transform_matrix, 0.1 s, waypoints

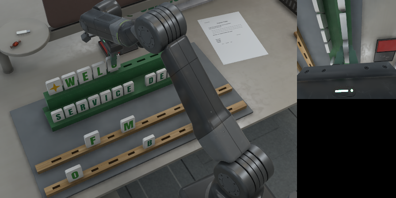R 704 108 155, 0 0 -100, 100 2 0, 11. Base. Camera -278 451 1223, 56 -28 -78, -45 -89 0
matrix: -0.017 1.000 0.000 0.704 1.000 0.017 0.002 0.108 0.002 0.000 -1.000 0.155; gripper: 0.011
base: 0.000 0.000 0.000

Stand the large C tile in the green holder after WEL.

matrix: -0.015 1.000 -0.001 0.704 1.000 0.015 0.003 0.108 0.003 -0.001 -1.000 0.146; gripper: 0.000
